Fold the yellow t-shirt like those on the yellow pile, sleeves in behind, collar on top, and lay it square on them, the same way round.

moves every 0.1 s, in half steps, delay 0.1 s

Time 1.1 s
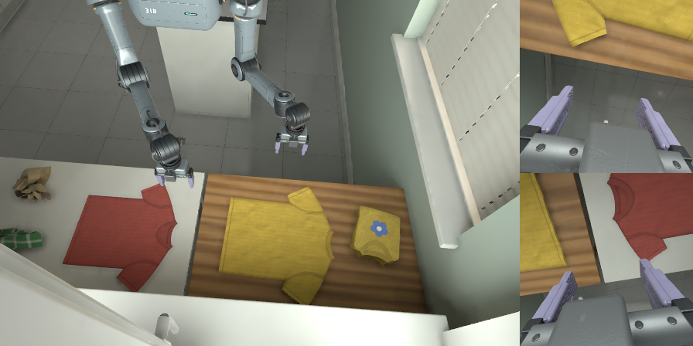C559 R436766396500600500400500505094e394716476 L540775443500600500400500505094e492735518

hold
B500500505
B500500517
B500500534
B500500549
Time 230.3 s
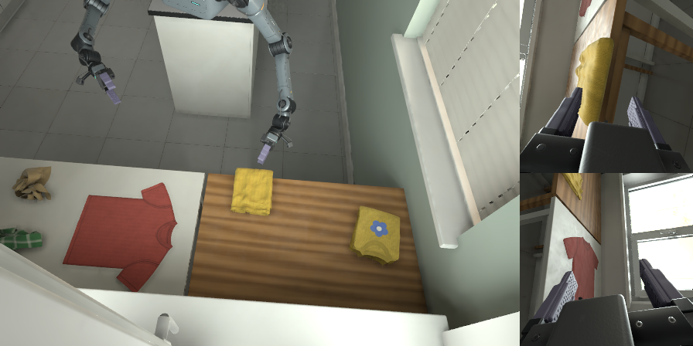C559 R359761496560521423512402483093e313742625 L512824463456534417501593537069e532754582

hold
hold
hold
R500498500e497506500 L500498500e503506505
Re496512499 Le505512509
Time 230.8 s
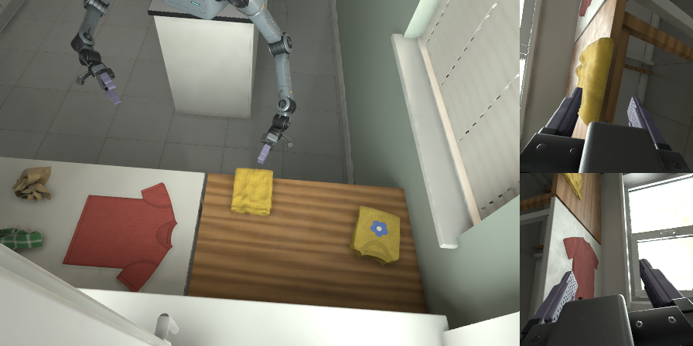C559 R359761496560521423512402483093e313742625 L512824463456534417501593537069e532754582

Re496516499 Le504516511
Re496516499 Le504516511
Re493518499 Le505518512
Re493522499 Le507522514
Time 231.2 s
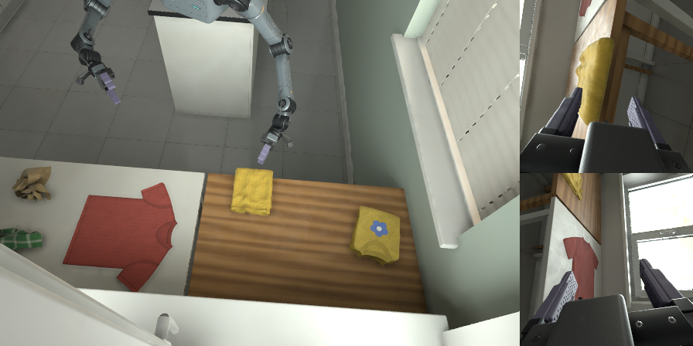C559 R359760496560521423512402483093e312745625 L512824463456534417502593537069e533757584

Re491524498 Le509524515
Re491526498 Le509526515
Re493528496 Le509528515
Re491528495 Le509530515
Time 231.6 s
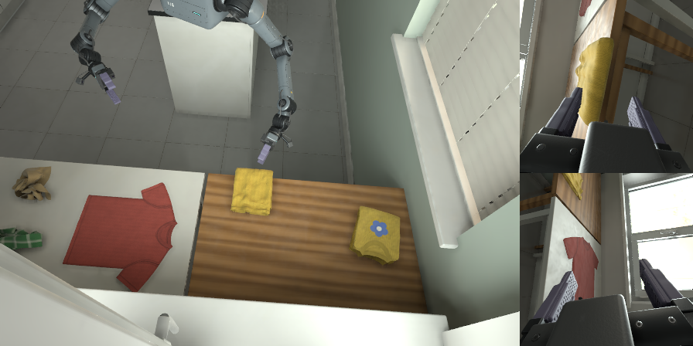C559 R359760496560521423512402483093e310750625 L512824463456534417502593537069e535762587

Re489528494 Le509530515
Re492530494 Le509530515
Re492530494 Le508530512
Re491528492 Le508530512
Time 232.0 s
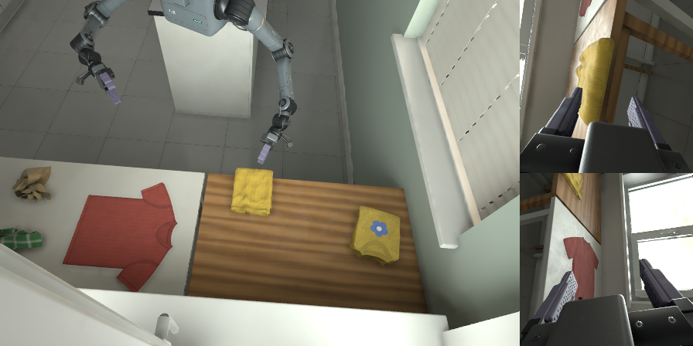C559 R359760496560521423512402483093e308756624 L512824463456534417501593538069e536769590

Re491528492 Le508530512
Re492528491 Le510530510
Re492528491 Le508530509
Re492528491 Le508530509
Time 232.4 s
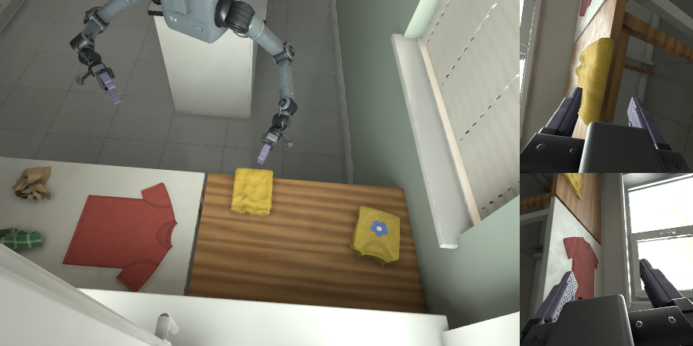C559 R359760496560521423512402483093e306763622 L512824463456534417501593537069e538776593

Re492528488 Le509530508
Re492528488 Le509530508
Re492528488 Le508530506
Re492528488 Le508530506
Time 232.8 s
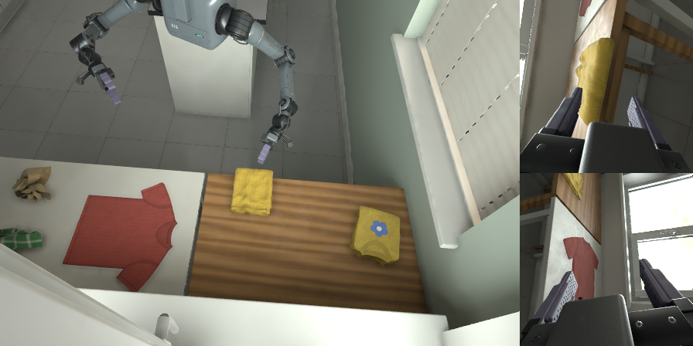C559 R359760496560521423512402483093e304769620 L512824463456534417501593537069e540782595

Re493522489 Le507526504
R500502500e496518492 Le506520502
Re497514495 L500502500e504514501
Re497512495 Le503512503
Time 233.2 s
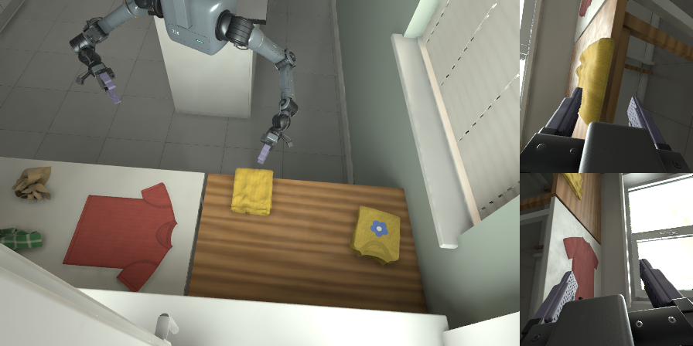C559 R359760496560521423512402483093e303774618 L512824463456534417502593537069e542788595

hold
Re500506497 Le502506501
hold
hold
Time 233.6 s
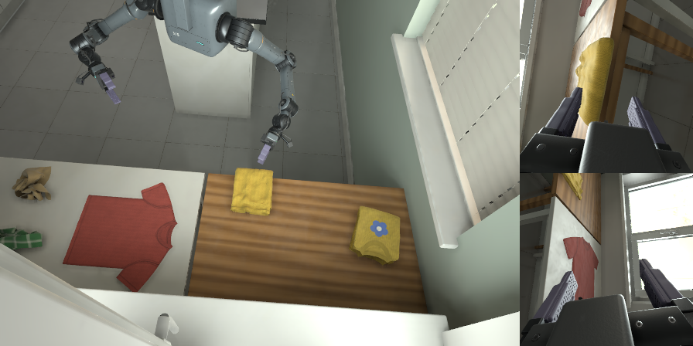C559 R359761496560521423512402483093e303776617 L512824463456534417501593537069e542790596

hold
hold
L497502495
L495504491
L490506484
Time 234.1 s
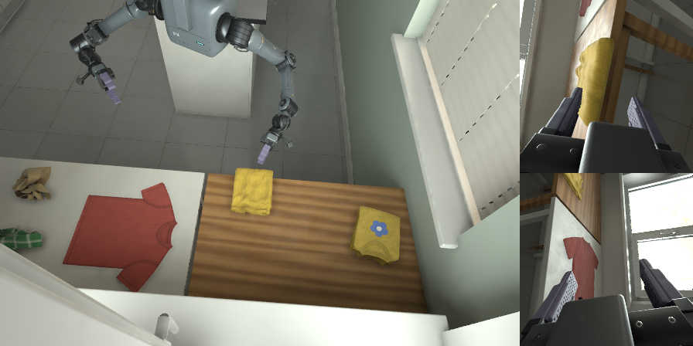C559 R359760496560521423512402483093e303776617 L512824462456534417501593537069e542790595

L488508480
L488506477
L488506477
L488504477
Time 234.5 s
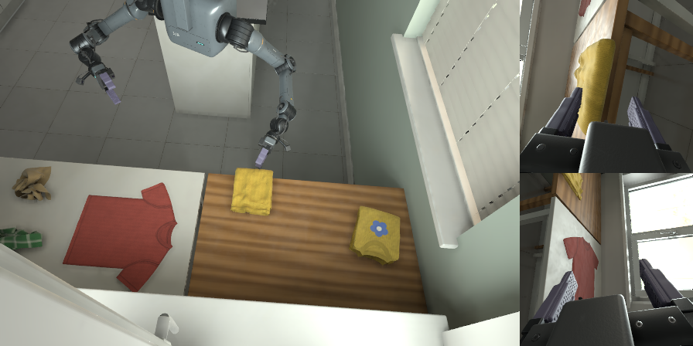C559 R359760496560521423512402483093e303776617 L509826458456534417501593537069e542792591

L488502477
L491502477
L491500477
L491500477
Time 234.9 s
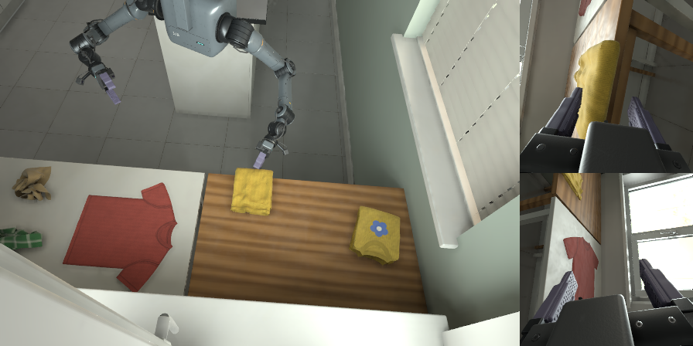C559 R359760496560521423512402483093e303776617 L507826453456534417501593537069e542794586

L489502478
L489502478
L492500478
L494500482
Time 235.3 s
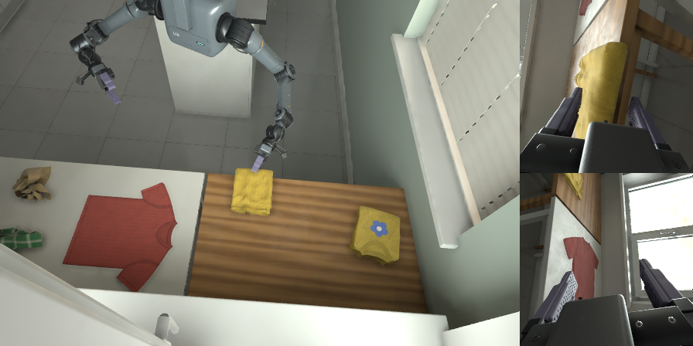C559 R359761496560521423512402483093e303776617 L505826448456534417501593537069e541796581

L495500488
hold
hold
L500500500498500499490
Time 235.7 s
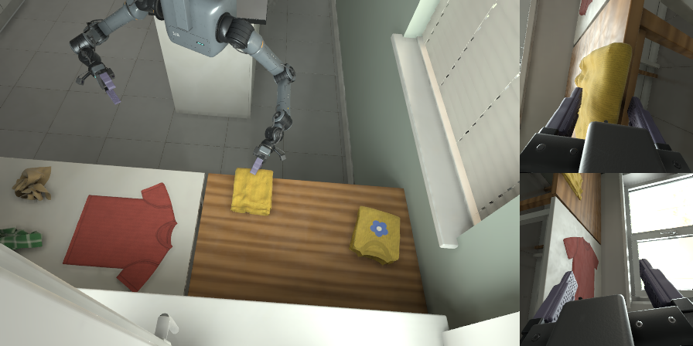C559 R359760496560521423512402483093e303776617 L504826446456534417501593537069e541796578

hold
L500500500
hold
L502500501502500501490
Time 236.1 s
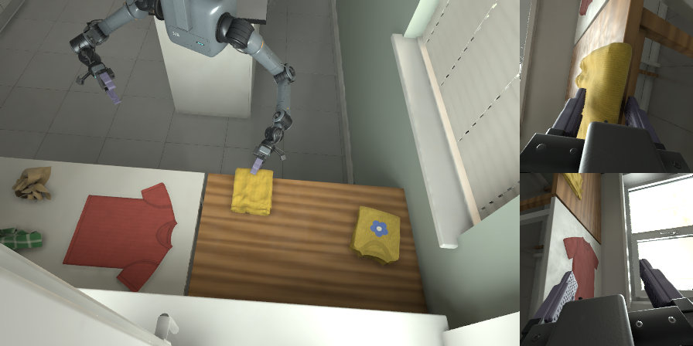C559 R359760496560521423512402483093e303776617 L504826445457534417502593537059e541796578

hold
L500500500
L499500502500500497490
hold
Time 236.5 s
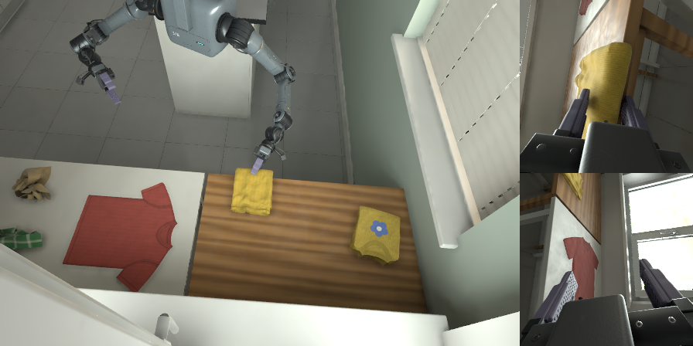C559 R359761496560521423512402483093e303776617 L504826446456534417502593537042e541796579

L500502503500500500500
hold
L500502500500500500490
L500500500
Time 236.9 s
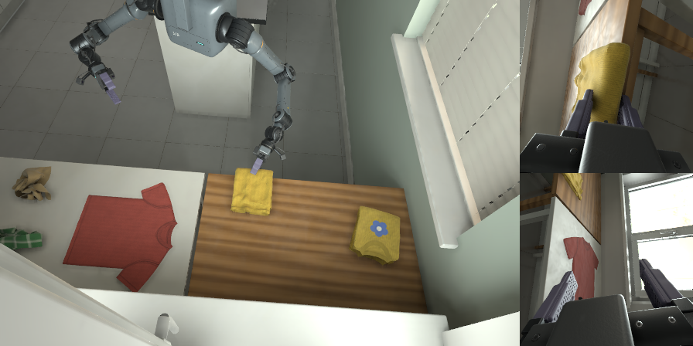C559 R359761496560521423512402483093e303776617 L504827446457534417502593537032e541796579

hold
hold
L500502500500500500490
L500502500500500500490
L500500500
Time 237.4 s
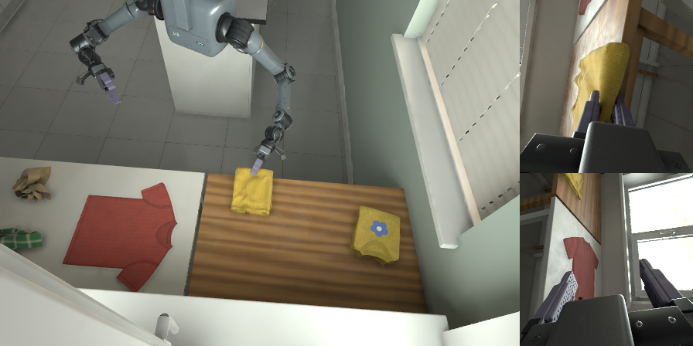C559 R359761496560521423512402483093e303776617 L504827446457535417502593537019e541796579

hold
L500500500500500500493
hold
L500500503
hold
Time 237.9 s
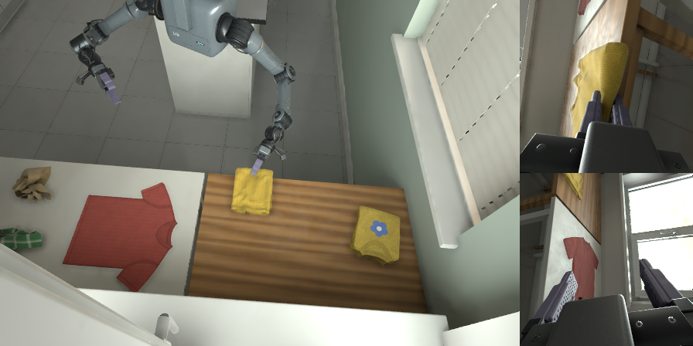C559 R359761496560521423512402483093e303776617 L504827446457535417502593537013e541796579

hold
L500502500502500501494
L500502500502500501494
L500500500500500500495
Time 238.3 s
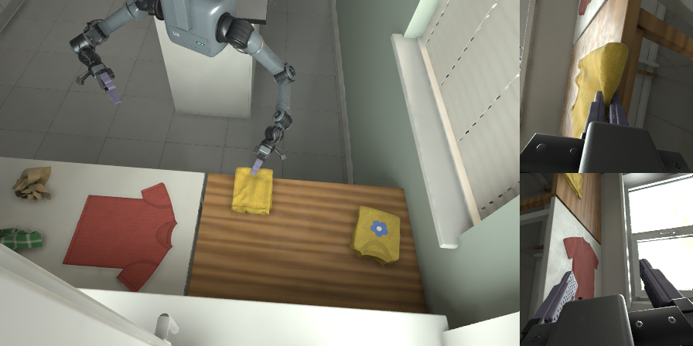C559 R359761496560521423512402483093e303776617 L504827446456535417502593538010e541796579

L500500500500500500495
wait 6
L500496500
L500490500503500500500
L500486500506500499500
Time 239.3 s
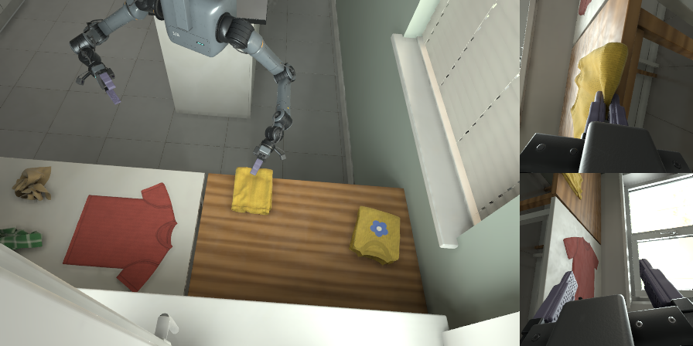C559 R359761496560521423512402483093e303776617 L504826446456535417502593538009e541796579

L501480498507500498500
L501474496510500498500
L499470494513500500500
L499468492516500500500
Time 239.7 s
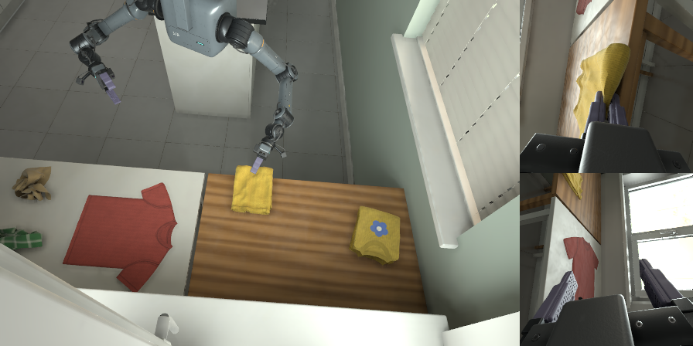C559 R359761496560521423512402483093e303776617 L504822446457540419503590543009e544794577

L499466489517500498500
L500464484518500500500
L498464483518500500500
L498464480520500498500
